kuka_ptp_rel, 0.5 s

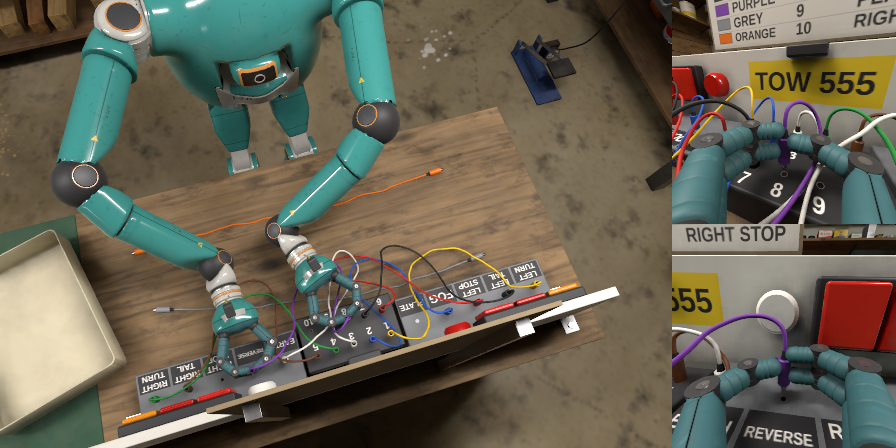R joints 102 51 -108 84 -23 -58 -140, 765 -173 81, 100 9 1, 9 -99 9, 4, tips 0 -11 128, 12 10 130, -12 11 130. L joints 107 19 -105 69 7 -91 -152, 722 34 85, 94 33 2, 33 -94 -5, 4, tips 0 12 129, 12 -8 130, -12 -10 131. Torso joints 419. Base. Camera 884 -59 1110, -33 12 -94, 30 95 1

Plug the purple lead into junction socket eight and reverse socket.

R: PTP_REL {A1 -2.06, A2 -1.65, A3 -0.04, A4 -2.41, A5 -1.47, A6 0.03, A7 1.27}
R: GRIP(0.0)
L: PTP_REL {A1 -1.82, A2 -1.45, A3 -0.36, A4 -2.47, A5 -0.68, A6 0.92, A7 1.12}
L: GRIP(0.0)
